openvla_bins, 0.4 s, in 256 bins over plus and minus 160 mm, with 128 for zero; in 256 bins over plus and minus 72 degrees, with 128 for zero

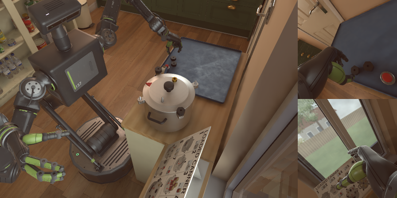R -218 129 538, 97 3 24, 18 60 -78, 96, tips 15 -12 123, 21 106 124, 4 106 125, -13 107 122, -28 104 102. L 156 -293 1315, 6 64 77, -98 19 -8, 29, tips 15 -16 124, 15 -77 125, 6 -44 74, -10 -40 66, -21 -39 60. Base. Camera 898, -4 -64 -77

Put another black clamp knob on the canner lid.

128 128 128 128 128 128 255 128 128 128 128 128 128 128 128 128 128 128 128 128 128 128 129 143 147 128 121 121 77 128 128 128 128 128 128 128 128 128 128 128 128 128 128 128 128 128 128
